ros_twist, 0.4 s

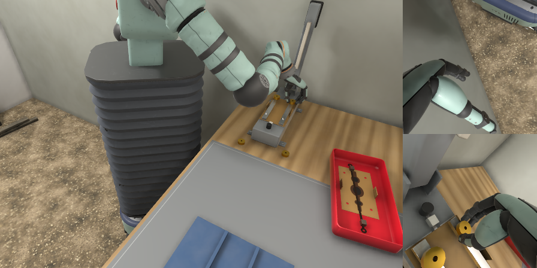R 497 -135 839, 0 1 -100, 92 -40 -1, 16, tips 8 25 104, 21 53 105, 6 54 105. L -102 383 500, -68 30 -67, -70 0 71, 81, tips 13 10 103, 18 -89 104, 3 -89 105. Base. Camera -2 -906 1366, 15 75 -64, 98 -17 3

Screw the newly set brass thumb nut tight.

right_twist: {linear: {x: 0.000, y: 0.002, z: 0.001}, angular: {x: -0.01, y: 0.00, z: -0.86}}
right_gripper: {position: 0.002}
right_thumb: {thumb_x: 0.004, thumb_y: -0.029, thumb_z: 0.014}
right_index: {index_x: 0.002, index_y: 0.014, index_z: 0.005}
right_middle: {middle_x: 0.001, middle_y: 0.017, middle_z: 0.007}
left_twist: {linear: {x: 0.000, y: 0.001, z: -0.001}, angular: {x: 0.00, y: 0.00, z: 0.00}}
left_gripper: {position: 0.081}
left_thumb: {thumb_x: 0.000, thumb_y: 0.000, thumb_z: 0.000}
left_index: {index_x: 0.000, index_y: 0.000, index_z: 0.000}
left_middle: {middle_x: 0.000, middle_y: 0.000, middle_z: 0.000}
cmd_vel: {linear: {x: 0.000, y: 0.000}, angular: {z: 0.000}}
